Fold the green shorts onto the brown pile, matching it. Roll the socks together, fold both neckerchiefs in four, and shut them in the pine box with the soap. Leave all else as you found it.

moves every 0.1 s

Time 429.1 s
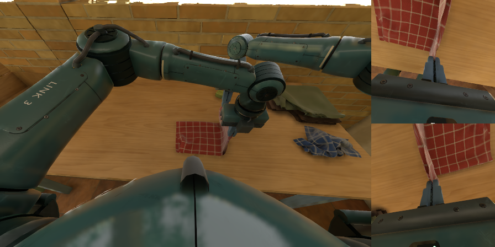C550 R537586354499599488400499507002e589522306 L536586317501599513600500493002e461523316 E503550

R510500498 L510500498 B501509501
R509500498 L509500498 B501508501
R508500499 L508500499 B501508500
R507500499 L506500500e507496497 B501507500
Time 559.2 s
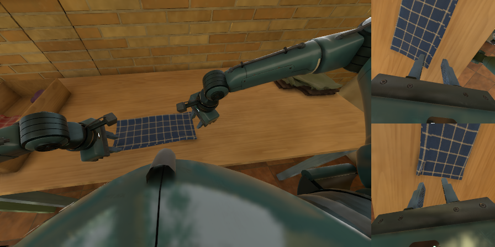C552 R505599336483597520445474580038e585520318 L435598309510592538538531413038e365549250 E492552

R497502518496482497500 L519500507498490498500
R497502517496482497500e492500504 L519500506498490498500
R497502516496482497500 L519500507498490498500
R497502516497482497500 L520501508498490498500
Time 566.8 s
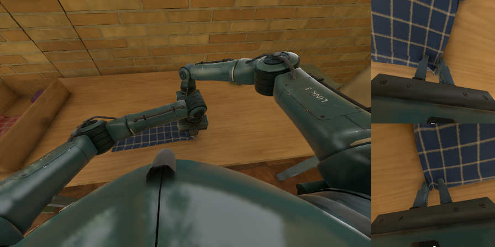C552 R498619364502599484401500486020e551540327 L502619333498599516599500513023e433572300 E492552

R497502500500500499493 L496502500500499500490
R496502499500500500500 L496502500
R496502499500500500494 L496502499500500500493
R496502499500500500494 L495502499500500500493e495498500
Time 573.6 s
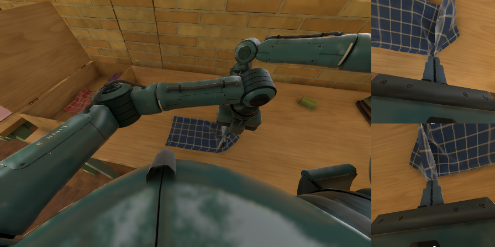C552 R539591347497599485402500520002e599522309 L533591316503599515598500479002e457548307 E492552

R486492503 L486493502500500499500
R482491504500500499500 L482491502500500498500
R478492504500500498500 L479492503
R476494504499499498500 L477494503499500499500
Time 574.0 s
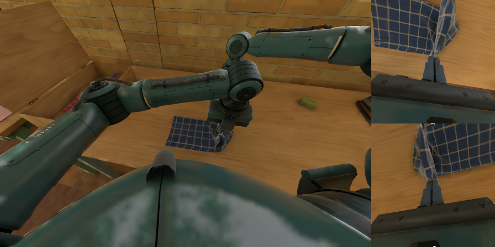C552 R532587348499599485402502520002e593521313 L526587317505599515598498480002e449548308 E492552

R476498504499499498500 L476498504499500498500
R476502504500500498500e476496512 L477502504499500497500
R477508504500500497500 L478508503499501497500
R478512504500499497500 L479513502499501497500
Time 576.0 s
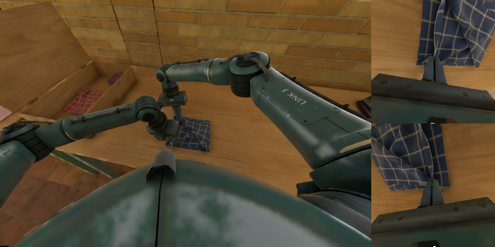C552 R487615355522596480404525516002e533540324 L482615323528596510594475477002e397566290 E492552

R495502501 L495502501
R499501500500500499500
R500500500
hold
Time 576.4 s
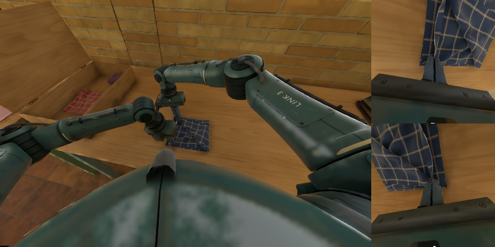C552 R486616355522595480405526516002e531541323 L481616323528596510594475477002e396566289 E492552

L500501500
R499502500 L499503500
R498504501 L498504500
R498504501 L498503501
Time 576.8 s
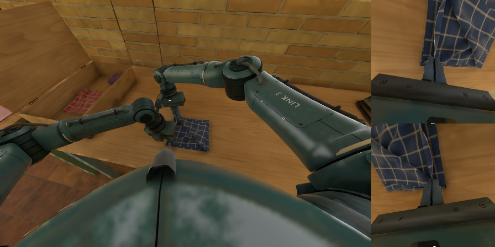C552 R485617355522595480405526516002e530541323 L481617323528596510594475477002e396566289 E492552

hold
hold
hold
R500499500500500500510 L501500499500500499510
R500499500500500500516 L501499499500500499515
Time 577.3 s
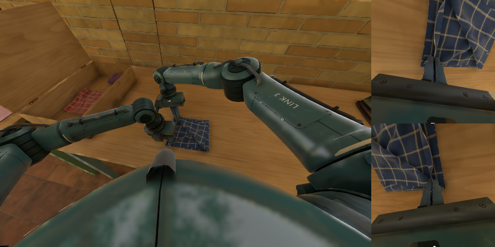C552 R485617355522595480405526516003e530542323 L481617323528595510594475477003e396566288 E492552

R500499500 L500499500
R500499500500500500515 L499499501500500500514
L500499500
R500499500 L500499500
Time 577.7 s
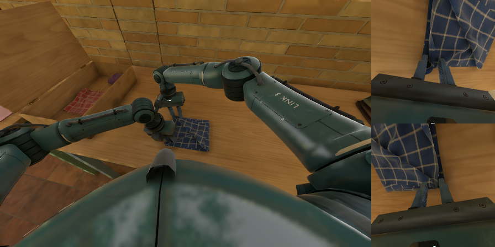C552 R485617355522595480405526516026e530542323 L481616323529595510594474477026e396566288 E492552

L500499500
hold
hold
R496500501 L496500501
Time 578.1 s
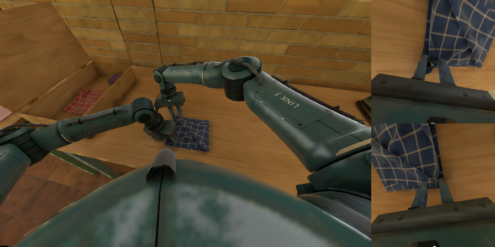C552 R485616356522595480405526516026e530541323 L480616323529595510594474477026e396566288 E492552

R490500502 L490500502
R484500503 L484500503
R482499504500500500503 L482500504500500500503
R484499503 L485499503500500501500
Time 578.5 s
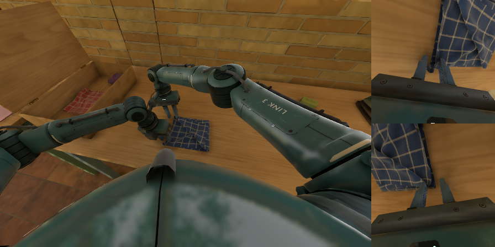C552 R478616357522595480405526516029e521544319 L474616325529595510594474477026e392565286 E492552

R489498502501500501500 L489498502500500501505
R493493502501500502500 L493493502500500502500
R495487502501500502504 L495487502500500502507
R496481501500500502500 L496481501500500502500
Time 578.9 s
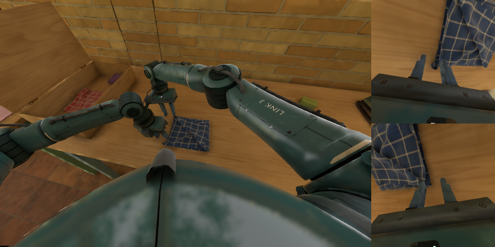C552 R475612357520596481404523516033e518544318 L471612326526596510594477477033e390563285 E492552

R497478501500500503500 L496478500500500503500
R498480500e507484505 L498480500
R499485500 L500485500500499501500
R499492500 L500492500
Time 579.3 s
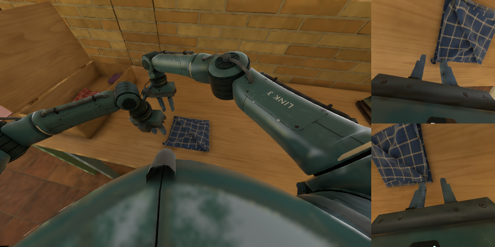C552 R474605357518596481404521516033e521538320 L470605326524597511595479478033e390559287 E492552

R500498500500501501500
hold
R500500500500500500500
hold
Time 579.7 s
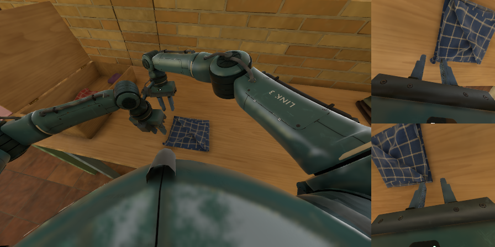C552 R474604357517597481403520516033e521537320 L470604325524597511595479478033e390559287 E492552

hold
R508500499501500501500 L499498499501500500500
R516499497501500502500 L497495498501500500503
R525498495502501503500 L495491497501500501500
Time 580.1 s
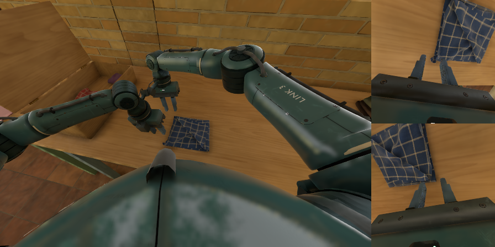C552 R479604357515597482403518517033e528535323 L469603325523597511595480477036e389558287 E492552

R531498492502501504500e550483512 L494488495501500501503
R536496491502501504500 L494487494
R536496490501500504500 L494487494501500500500
R535496490501500504500 L493488494502500501500
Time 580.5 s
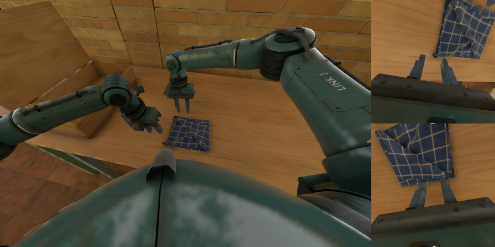C552 R494602353509598485402512518033e550528326 L466597322523597513595481477036e386556285 E492552

R535497491502501505500 L493488494e494490497
R536496491502501505500 L493487495501500500503
R536496491502500504500 L494487495501500500500
R535497491502500504500e542492488 L494488494501500501500
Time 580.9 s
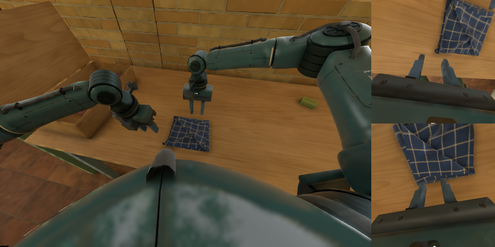C552 R509601350502599489402504519033e571526324 L464592320522596515596482477039e383552283 E492552

R533497491502501504500 L494488494501500501500
R527497493501501503500 L495490496
R519498496501500502500 L496493497501500500500
R509499498
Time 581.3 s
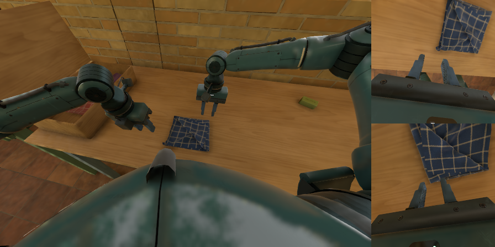C552 R520600348498600492402499520033e585524319 L462588318521596517596483477039e381550282 E492552

hold
hold
hold
R499504498500500497503
R498508495500500493505
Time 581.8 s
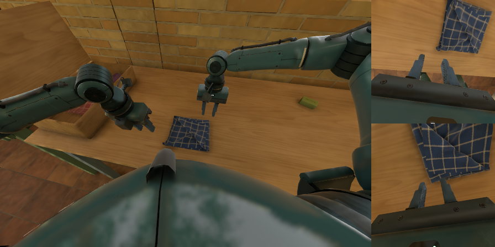C552 R520600347499600492402501520034e584524319 L462588318521596517596483476039e381550282 E492552

R497513492501499489500
R497517491501499486503
R498519492501499484500
R501520495501500485500
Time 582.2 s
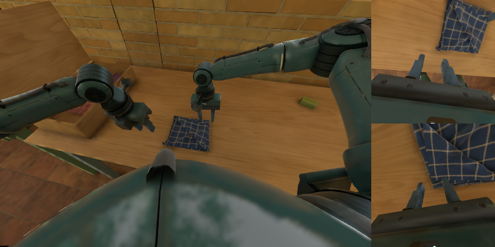C552 R519607344519598493404520519041e574525323 L462588318521596517596483476039e381550282 E492552

R502520497501500489500e476507507
R503520498500500493500e485506504
R503516499
R502512500
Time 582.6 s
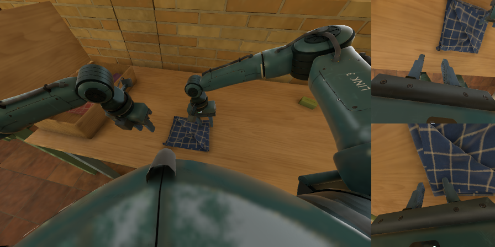C552 R520615343530595493407531519041e566528325 L462589318521596517596483476039e381550282 E492552

R501506500
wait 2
R500500500
hold
R500501500
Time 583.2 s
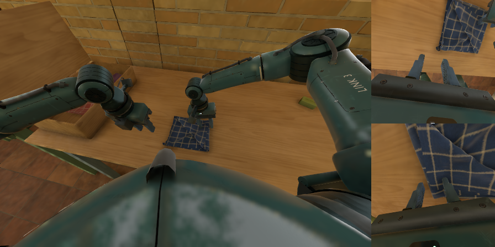C552 R520617343530595493407531519041e566529325 L462589318521596517596483476039e381550282 E492552

R500502500500500500494
R499503500
R497503500500500500487
R496502501
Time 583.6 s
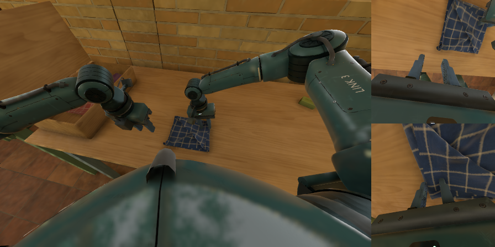C552 R519618343530595494407531519028e566530325 L462589318521596517596483476039e381550282 E492552

R497502501500500500493
R496502501
R496502501500500500493
R496502501
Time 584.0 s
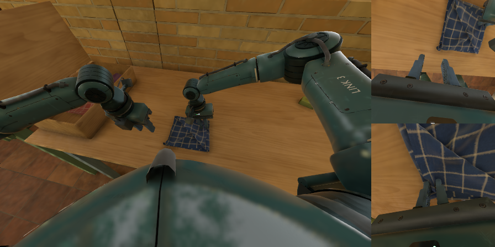C552 R517618343530595494407531519014e564530326 L462589318521596517596483476039e381550282 E492552

R497502501500500500495
R497502501
R497502501500500500497
hold
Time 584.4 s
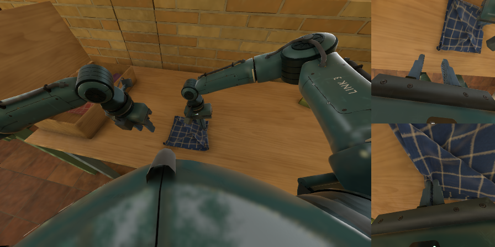C552 R516619344530595494407531519003e563531326 L462589318521596517596483476039e381550282 E492552

R499501500500500500505
R499501500500500500495
hold
hold
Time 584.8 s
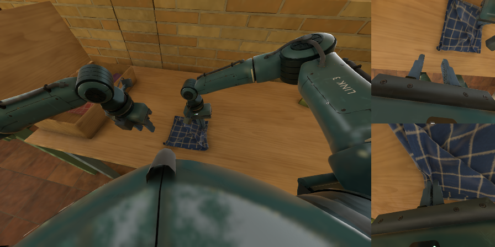C552 R516619344530595494407531519002e562531326 L462589318521596517596483476039e381550282 E492552

R500501500
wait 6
R499496499
R498491498
R497488498
R497488499
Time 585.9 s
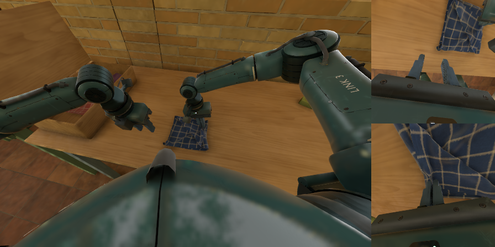C552 R515616343530595494407531519002e563529326 L462589318521596517596483476039e381550282 E492552

R497489499
R498489498
R499493499
hold
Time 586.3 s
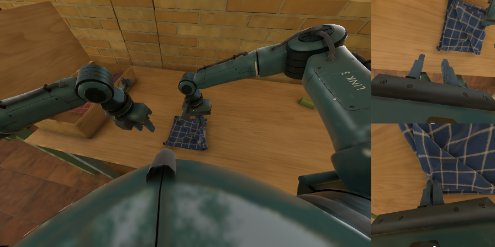C552 R514612342530595494407531519002e563527326 L462589318521596517596483476039e381550282 E492552

hold
hold
hold
R500501500500500498500
R500503500499500495500
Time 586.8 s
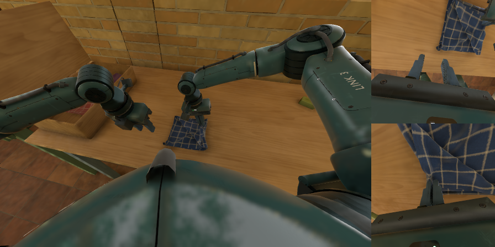C552 R514612343532595493407533519002e562528326 L462589318521596517596483476039e381550282 E492552

R501505501498500491500e480501502
R501507502498499489500
R501507502498499489500
R501507502498500489500
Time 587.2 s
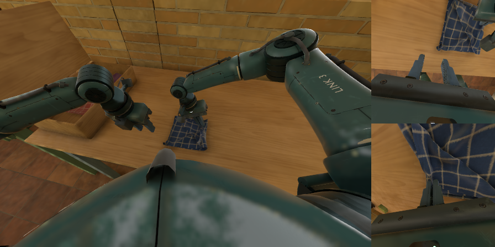C552 R514615343546588491413547517002e553530326 L462589318521596517596483476039e381550282 E492552

R501507502498500488500
R501507501498500488500
R501506501498500491500
R501503501499500494500
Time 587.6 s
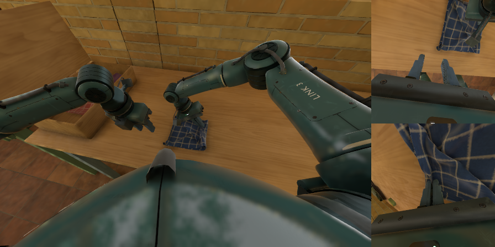C552 R515618344559580488422560516002e543535326 L462589318521596517596483476039e381550282 E492552

hold
R500500500500500499500
hold
hold
R501500500500500500510
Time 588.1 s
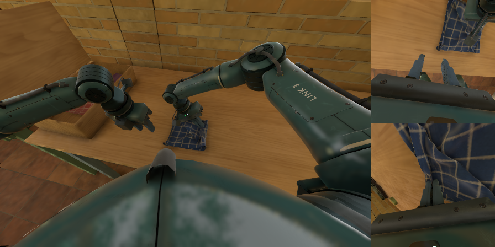C552 R515618344560579488423561516002e542536326 L462589318521596517596483476039e381550282 E492552

R502499500500500500512
R503498500
R502499500500500500507
R502499500
